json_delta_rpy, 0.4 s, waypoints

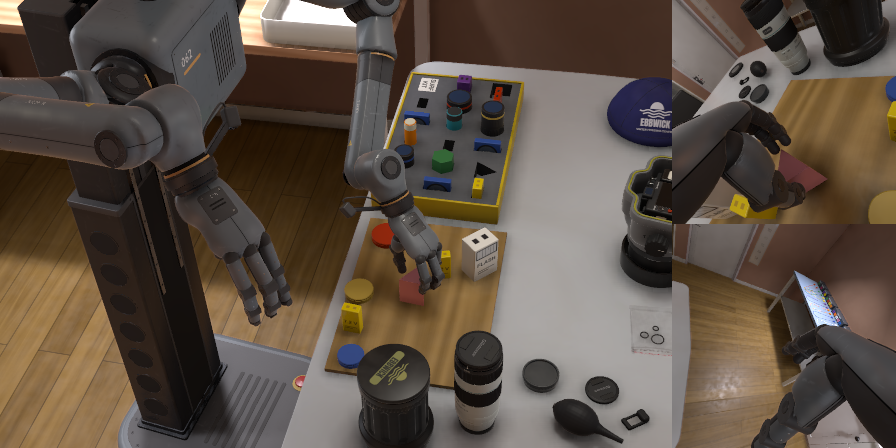R 421 -477 600, -1 0 -100, 87 -50 -1, 96, tips 17 -13 122, 29 106 123, 6 107 125, -18 107 121. L 459 50 77, -1 0 -100, -88 48 1, 49, tips 17 -14 123, 26 -79 124, 6 -79 125, -13 -40 67. Base. Camera 894 -1243 1517, -30 66 -69, 93 35 -7

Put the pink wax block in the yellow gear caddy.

{"right": {"position": {"x": -0.2, "y": 0.1, "z": 0.1}}, "left": {"position": {"x": 0.2, "y": -0.2, "z": -8.6}, "rotation": {"roll": 0.0, "pitch": -0.1, "yaw": 0.0}, "grip": 0.50, "thumb": {"thumb_x": 0.0, "thumb_y": -1.5, "thumb_z": 0.0}, "index": {"index_x": -0.2, "index_y": 1.4, "index_z": 0.0}, "middle": {"middle_x": 0.0, "middle_y": 2.1, "middle_z": -0.5}, "ring": {"ring_x": -0.1, "ring_y": 0.1, "ring_z": -0.5}}}
